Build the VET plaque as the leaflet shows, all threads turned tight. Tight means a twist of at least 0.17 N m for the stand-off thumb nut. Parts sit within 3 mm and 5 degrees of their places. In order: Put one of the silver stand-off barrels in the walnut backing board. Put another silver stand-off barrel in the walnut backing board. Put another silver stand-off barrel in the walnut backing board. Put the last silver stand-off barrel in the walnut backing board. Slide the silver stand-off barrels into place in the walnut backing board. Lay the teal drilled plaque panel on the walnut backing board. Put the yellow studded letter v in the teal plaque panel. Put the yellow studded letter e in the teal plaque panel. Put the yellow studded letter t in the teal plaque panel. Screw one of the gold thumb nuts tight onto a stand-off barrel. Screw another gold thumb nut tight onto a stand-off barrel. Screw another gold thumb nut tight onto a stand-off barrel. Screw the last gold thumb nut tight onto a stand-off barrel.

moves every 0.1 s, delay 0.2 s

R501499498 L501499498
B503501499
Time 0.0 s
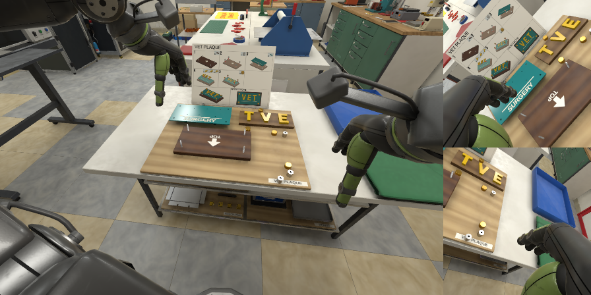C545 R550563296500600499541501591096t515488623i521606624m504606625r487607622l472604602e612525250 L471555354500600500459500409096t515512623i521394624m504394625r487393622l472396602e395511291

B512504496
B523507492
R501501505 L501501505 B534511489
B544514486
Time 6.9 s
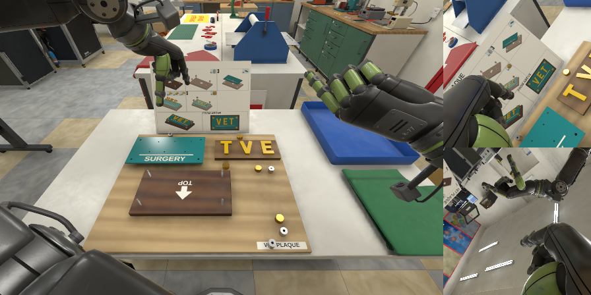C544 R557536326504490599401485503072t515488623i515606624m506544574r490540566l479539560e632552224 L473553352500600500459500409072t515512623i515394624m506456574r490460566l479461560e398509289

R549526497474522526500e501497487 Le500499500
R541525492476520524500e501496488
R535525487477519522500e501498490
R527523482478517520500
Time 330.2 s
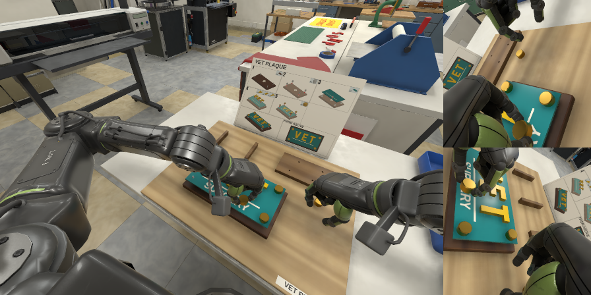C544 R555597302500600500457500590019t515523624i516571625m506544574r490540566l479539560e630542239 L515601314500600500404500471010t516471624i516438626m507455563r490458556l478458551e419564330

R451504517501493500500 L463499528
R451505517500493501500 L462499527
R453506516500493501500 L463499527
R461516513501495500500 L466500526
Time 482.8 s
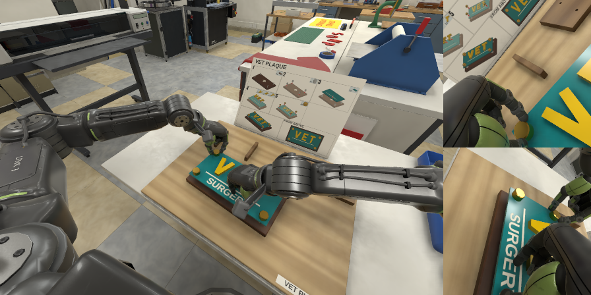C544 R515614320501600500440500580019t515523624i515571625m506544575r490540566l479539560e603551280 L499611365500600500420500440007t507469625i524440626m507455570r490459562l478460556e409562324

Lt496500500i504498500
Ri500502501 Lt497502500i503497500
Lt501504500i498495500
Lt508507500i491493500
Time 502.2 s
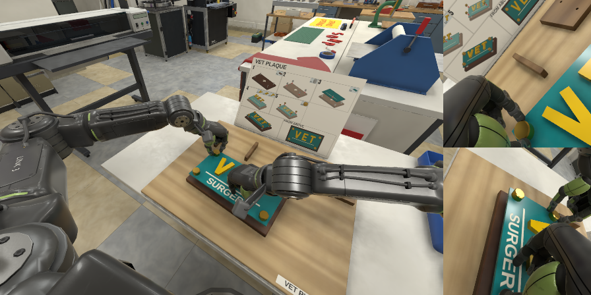C544 R515614320500600500440500580020t515523625i515570626m506544574r490540566l479539560e603551280 L499612366500600500420500440011t511471624i520437626m506455569r490458562l479459556e409562324

Rt502504500 Li501512497
Ri500501500 Lt502486498
Lt497499500i504500500
Lt495501500i505497500
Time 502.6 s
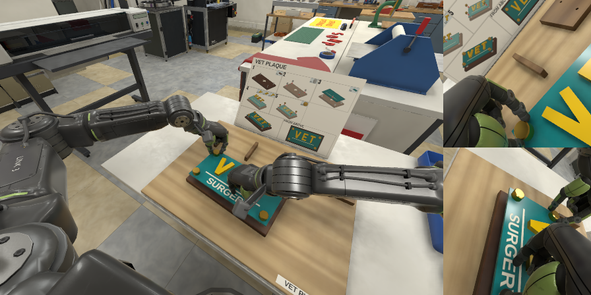C544 R515614320500600501440500580019t515523625i515570626m506544574r490540566l479539560e603551280 L499612366500600500420500440005t504468625i526441626m506455569r490458562l479459556e409562324

Ri499500500 Lt497502500i503496500
Ri499500499 Lt503505500i497494500
Lt510507500i490493500
Lt514507500i486494500
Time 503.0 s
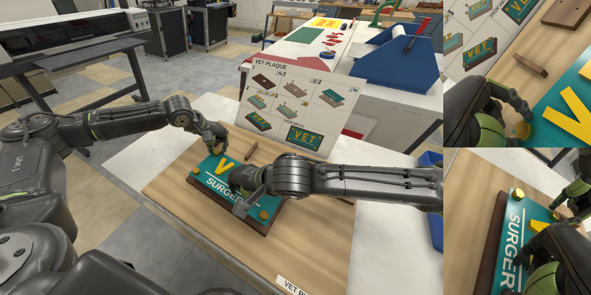C544 R515614320500600500440500580019t515523625i515571626m506544575r490540566l479539560e603551280 L499612366500600500420500440006t499468625i531440626m506455569r490458562l479459556e409562324

Rt502503500 Lt512503499i489497500
Lt507497499i494503499
L500500500t503491498i498510498
Ri500500501 Lt502488498i501513498
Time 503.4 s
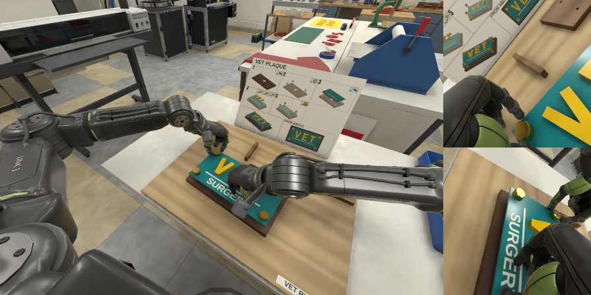C544 R515614320501600499440501580019t515523624i515571625m506544575r490540566l479539560e603551280 L499612366500600500420500440016t513475625i517432626m506455569r490458562l479459556e409562324

Lt499489498i502511498
Lt498489498
Rt502503500 Li503510497
Lt497488497i504511497
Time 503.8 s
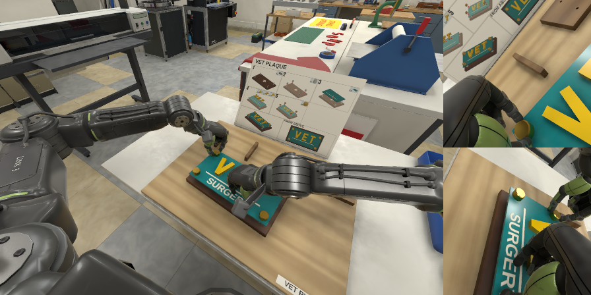C544 R515614320501600500440501580019t515523624i515570625m506544574r490540566l479539560e603551280 L499612366500600500420500440011t514472624i516437626m507455569r490458562l479459556e409562324

Lt497487497i505511497
Lt497486498i504512497
Lt498486498i503512497
Ri501502501 Lt499486498i501512497
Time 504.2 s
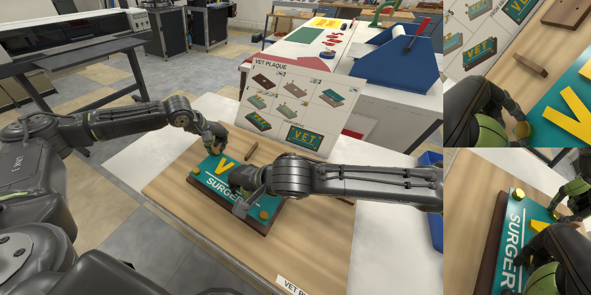C544 R515614320500600500440500580019t515523624i515570625m506544574r490540566l479539560e603551280 L499612366500600500420500440010t510471624i521437626m506455569r490458562l479459556e409562324

Lt501486498i500512497
Rt502503500 Lt497498500i503501500
Lt496501500i505498500
Ri500502500 Lt497503500i504497500
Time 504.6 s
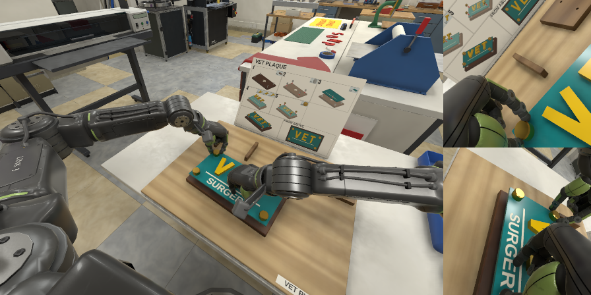C544 R516614320500600500440500580019t516523624i515570626m506544574r490540566l479539560e603551280 L499612366500600500420500440003t503466624i527441626m506455569r490458562l479459556e409562324

Lt501504500i500495500
Lt507507500i492493500
Lt513507500i487493500
Lt514506500i487495500
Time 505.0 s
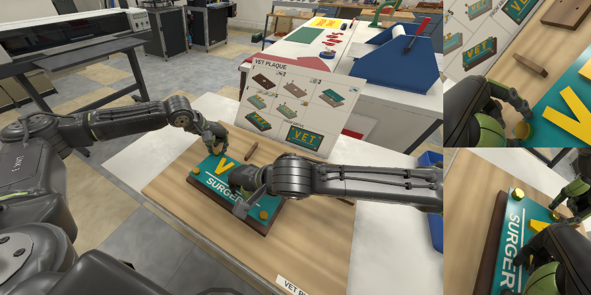C544 R516614320500600500440500580019t516523624i515570625m506544574r490540566l479539560e603551280 L499612366500600500420500440007t500469624i531439626m506455569r490458562l479459556e409562324

Lt509500499i492501499
Lt504493499i497508499
Lt501488498i500513498
Ri499502501 Lt498488498i501512498
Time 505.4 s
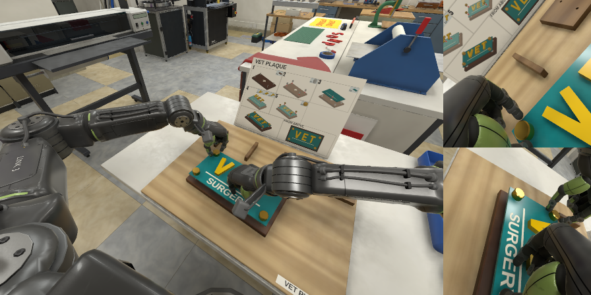C544 R516614320500600500440500580019t516523624i515571625m506544575r490540566l479539560e603551280 L499612366500600500420500440017t515475624i516432626m506455569r490458562l479459556e409562324

Li502510498
Li503510497
Rt501503500 Lt498488498i504511497
Lt497487498i504511497
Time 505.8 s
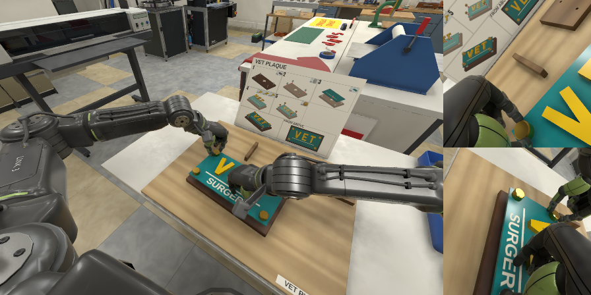C544 R515614320500600500440500580019t515523624i515570625m506544575r490540566l479539560e603551280 L499612366500600500420500440011t514472624i516437626m507455569r490458562l479459556e409562324

Ri500503500 Lt496486498i504511497
Lt497486498i503512497
Lt498485498i502513497
Li501513497
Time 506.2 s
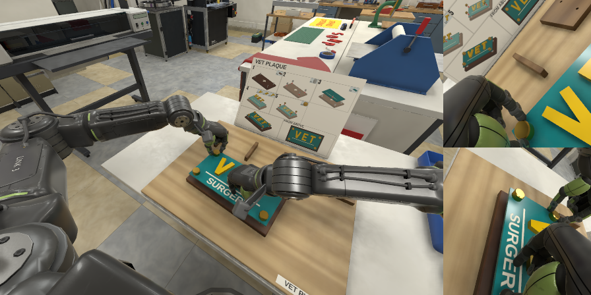C544 R515614320500600500440500580019t515523624i515570625m506544574r490540566l479539560e603551280 L499612366500600500420500440009t509471625i521438626m506455569r490458562l479459556e409562324

Rt501502501 Lt497496499i504503499
Lt496499500i504499500
Lt496501500i504497500
Ri500502501 L501501500t499503500i501496500
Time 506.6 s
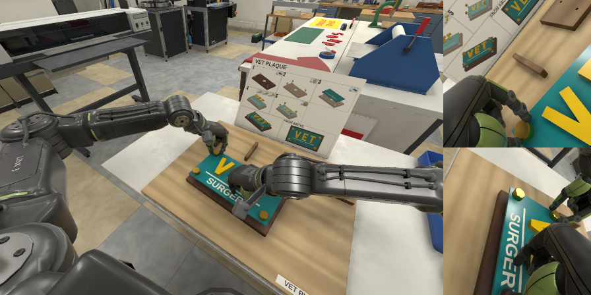C544 R515614320500600500440500580019t515523624i515571625m506544575r490540566l479539560e603551280 L499612366500600500420500440003t502467625i528442626m506455569r490458562l479459556e409562324

Lt505506500i495494500
Rt502501500 Lt512508500i489493500
Lt514507500i486494500
Lt511502499i490498499
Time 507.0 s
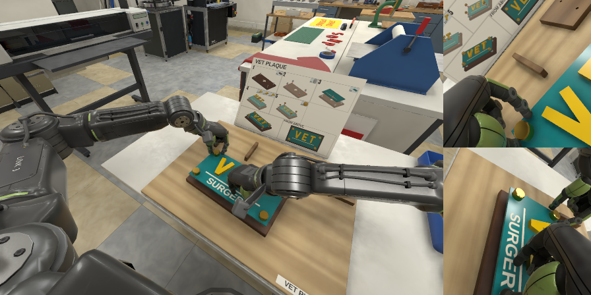C544 R515614320501600500440501580019t515523625i515571625m506544575r490540566l479539560e603551280 L499612366500600500420500440008t501469625i529437626m506455569r490458562l479459556e409562324

Ri500503501 Lt506496499i495505499
Lt502489498i499511498
Lt501487498i501513498
Lt499489498
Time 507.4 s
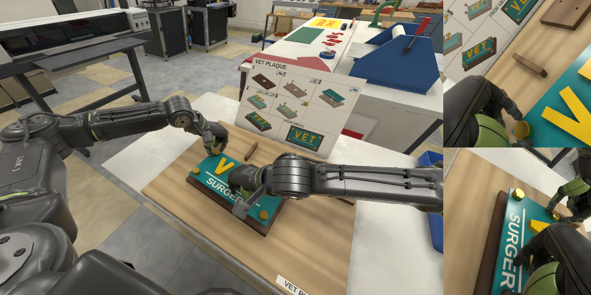C544 R515614320500600500440500580019t515523624i515570625m506544574r490540566l479539560e603551280 L499612366500600500420500440015t515474624i516433625m507455569r490458562l479459556e409562324

Lt498489498i503510498
Ri500504500 Lt497488497i504510497
Lt496488497i504511497
Lt496487497i504511497
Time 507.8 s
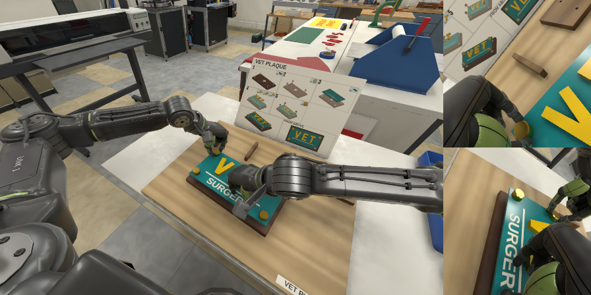C544 R515614320500600501440500580019t515523624i515570626m506544574r490540566l479539560e603551280 L499612366500600500420500440011t514472625i516437626m507455569r490458562l479459556e409562324

Lt498486498i504512497
Lt498485498i503512497
Li501512497
Rt501501501 Lt502486498i500511497
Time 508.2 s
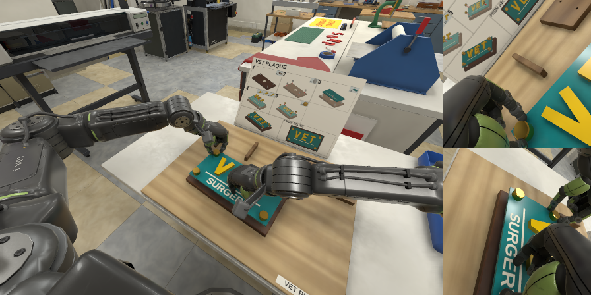C544 R515614320500600500440500580019t515523624i515571625m506544575r490540566l479539560e603551280 L499612366500600500420500440008t507470624i523439626m506455569r490458562l479459556e409562324

Lt497498500i503500500
Lt496501500i505498500
Lt497502500i504496500
Lt502505500i499494500
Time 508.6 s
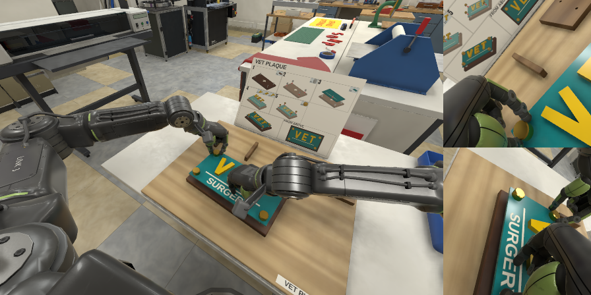C544 R516614320501600500440500580019t515523624i515571625m506544575r490540566l479539560e603551280 L499612366500600500420500440003t502467625i528442626m506455569r490458562l479459556e409562324

Lt508507500i491493500
Lt514507500i486493500
Lt513504500i488497500
Lt508498499i493502499
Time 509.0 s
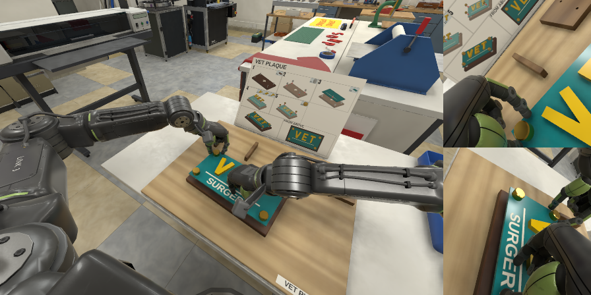C544 R515614320501600500440501580019t515523625i515571625m506544575r490540566l479539560e603551280 L499612366500600500420500440011t503471625i528436626m506455569r490458562l479459556e409562324

Ri499502501 Lt504492498i498509498
Lt501488498i500513498
Rt501500500 Lt499488498i501511498
Lt498489498i502510498
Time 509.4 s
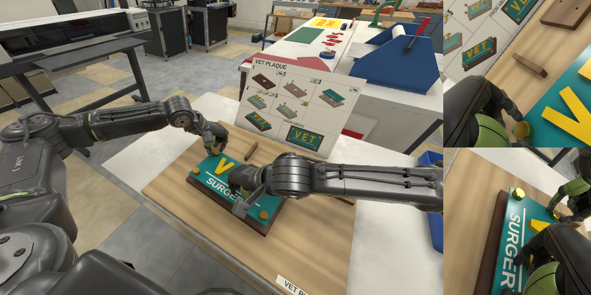C544 R515614320501600500440501580019t515523625i515571625m506544575r490540566l479539560e603551280 L499612366500600500420500440013t515473624i516435625m507455569r490458562l479459556e409562324

Ri500503501 Lt498489497i503510497
Lt497488497i504511497
Rt502501501 Lt497487497i505511497
Lt497486498i505512497
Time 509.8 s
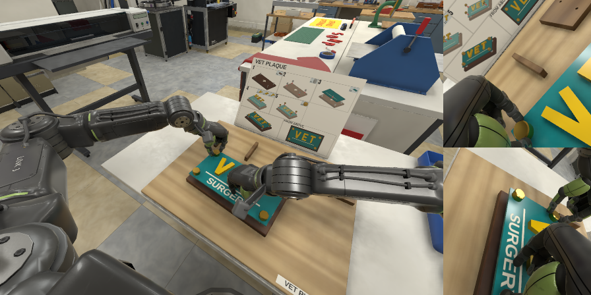C544 R515614320500600500440500580020t515522624i515570626m506544574r490540566l479539560e603551280 L499612366500600500420500440011t513472624i516437626m507455569r490458562l479459556e409562324

Lt497486498
Ri500504500 Lt499485498i502512497
Lt500485498i500512497
Lt497496500i503502500
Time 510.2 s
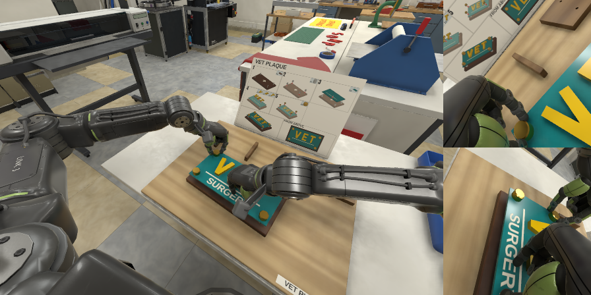C544 R515614320500600500440500580019t515523625i515570626m506544574r490540566l479539560e603551280 L499612366500600500420500440008t506470625i524439626m506455569r490458562l479459556e409562324

Rt502500500 Lt496500500i504498500
Lt496501499i504497500
Lt499503499i500495500
Lt506506500i494493500
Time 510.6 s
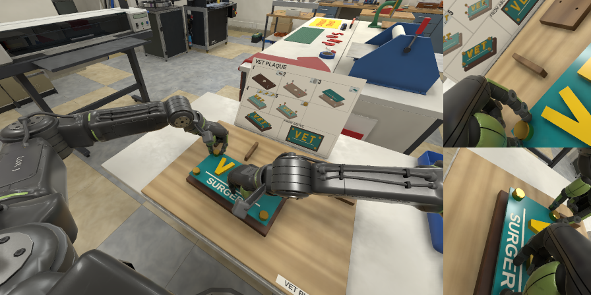C544 R515614320501600500440500580019t515523625i515571625m506544575r490540566l479539560e603551280 L499612366500600500420500440004t501467625i529441626m506455569r490458562l479459556e409562324

L500500500t513508500i488493500
Lt515506500i487495500
Lt510501500i491500500
Lt505494499i496506499
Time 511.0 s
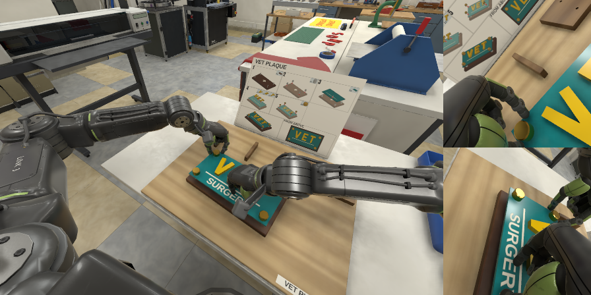C544 R515614320500600500440500580020t515523624i515571625m506544575r490540566l479539560e603551280 L499612366500600500420500440013t506472624i524434626m506455569r490458562l479459556e409562324

Ri499503501 Lt502488498i500512498
Lt501488498i501512498
Lt498489498
Rt502501501 Li502510497
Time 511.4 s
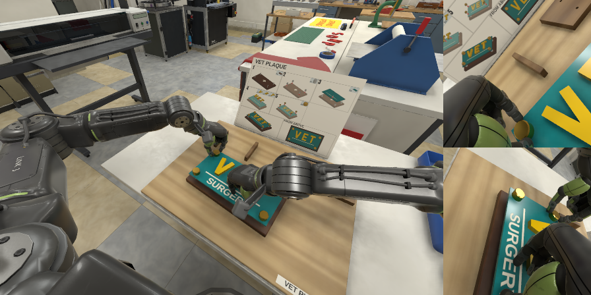C544 R515614320500600500440500580020t515523624i515571625m506544575r490540566l479539560e603551280 L499612366500600500420500440012t515472624i516436625m507455569r490458562l479459556e409562324

Lt497489497i504511497
Lt496488498i505511497
Lt496487498i505511497
Lt496486498i503512497
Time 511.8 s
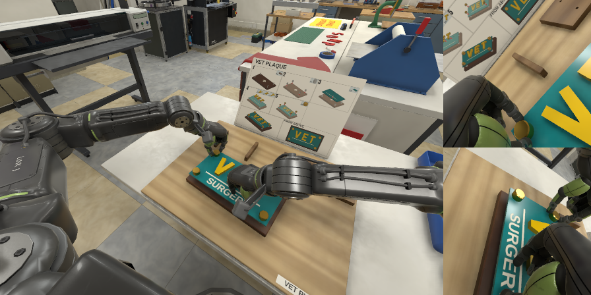C544 R515614320500600500440500580019t515523624i515571626m506544574r490540566l479539560e603551280 L499612366500600500420500440011t513472624i517437626m507455569r490458562l479459556e409562324

Lt497485498i502513497
Ri500504500 Li501513497
Lt500486497
Lt495498499i504501499
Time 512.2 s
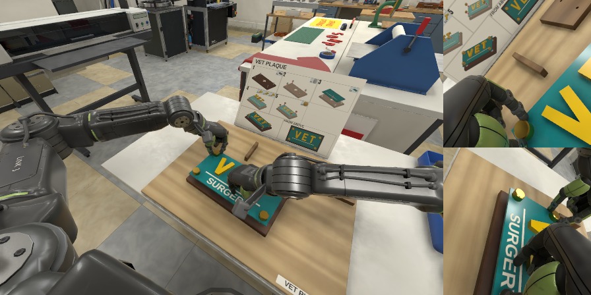C544 R515614320500600500440500580019t515523625i515571626m506544574r490540566l479539560e603551280 L499612366500600500420500440008t507469625i524439626m506455569r490458562l479459556e409562324

Lt493500499i505498499
Lt495501499i503497499
Lt503505500i497494500
Lt510507500i490493500
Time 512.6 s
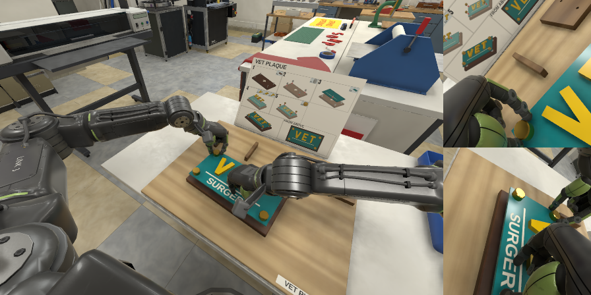C544 R515614320501600500440501580019t515523625i515571625m506544575r490540566l479539560e603551280 L499612366500600500420500440005t501467625i530441625m506455569r490458562l479459556e409562324

Ri499503500 Lt514507500i486493500
Lt512503499i489497500
Ri499502501 Lt507497499i494504500
Lt503491499i498510499
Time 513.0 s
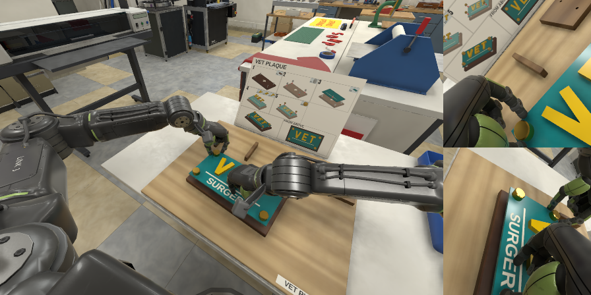C544 R515614320501600500440501580019t515523625i515571625m506544575r490540566l479539560e603551280 L499612366500600500420500440015t508474624i521433625m506455569r490458562l479459556e409562324

Lt502488498i501513498
Lt499489498i502511498
Lt498489498
Lt497489498i503511497
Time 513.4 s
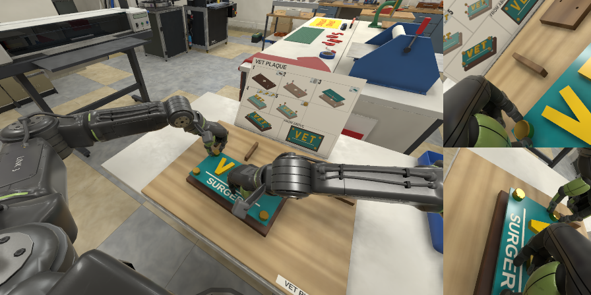C544 R515614320501600500440500580019t515523625i515571626m506544574r490540566l479539560e603551280 L499612366500600500420500440011t515472624i515436626m507455569r490458562l479459556e409562324

Rt503500500i500503500 Lt497488498i504511497
Lt496487497i504511496
Lt496486497i504512496
Lt496485498i503513497
Li502513497
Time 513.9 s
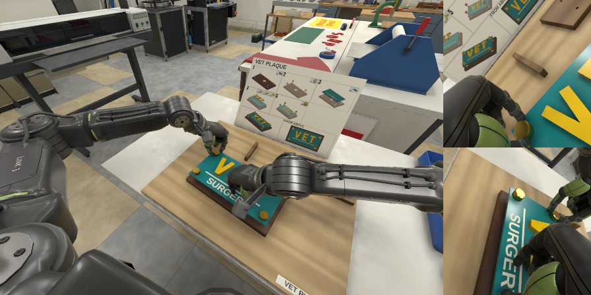C544 R515614320500600500440500580020t515523624i515571625m506544574r490540566l479539560e603551280 L499612366500600500420500440010t512471625i520437626m506455569r490458562l479459556e409562324

Lt500486498
Lt495497499i503502500
Rt502501501 Lt494499499i505499500
Lt494501499
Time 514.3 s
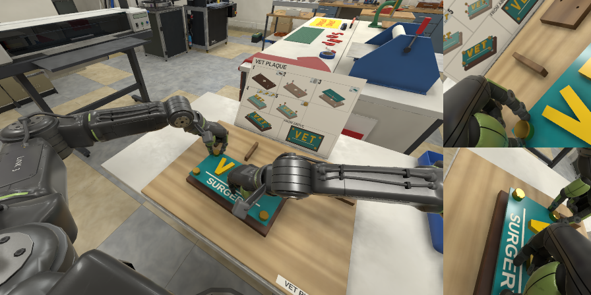C544 R515614320500600500440500580020t515522624i515571625m506544575r490540566l479539560e603551280 L499612366500600500420500440006t505468625i526440626m506455569r490458562l479459556e409562324

Ri500503501 Lt500504500i500496500
Lt507507500i493493500
Lt513507500i487493500
Lt514505500i487495500
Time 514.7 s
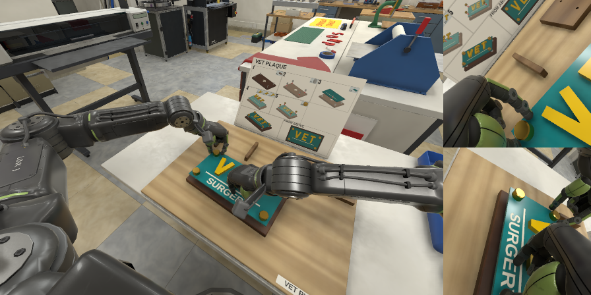C544 R515614320500600500440500580020t515523624i515571625m506544575r490540566l479539560e603551280 L499612366500600500420500440007t499469624i531439626m506455569r490458562l479459556e409562324

Lt509500499i491501499
Ri499502501 Lt504493498i497508498
Lt502488498i501512498
Lt499488498i502512498
